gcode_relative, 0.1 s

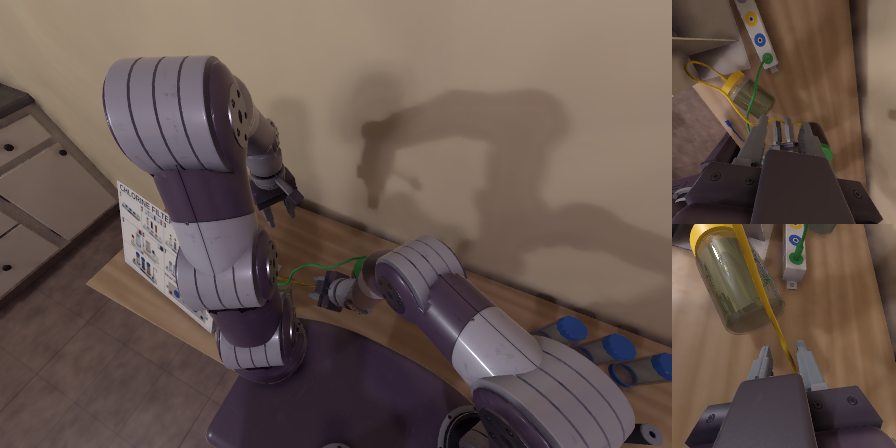R 265 215 76, 14 63 -76, 94 15 30, 36. L 319 329 293, -2 -3 -100, 85 -53 0, 44. Base. Camera 8 33 830, 53 25 -81, 42 -91 0

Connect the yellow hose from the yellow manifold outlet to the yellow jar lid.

T1 G91 G1 X0.0 Y0.5 Z-0.1 A-0.2 B0.1 C0.0 S29.7
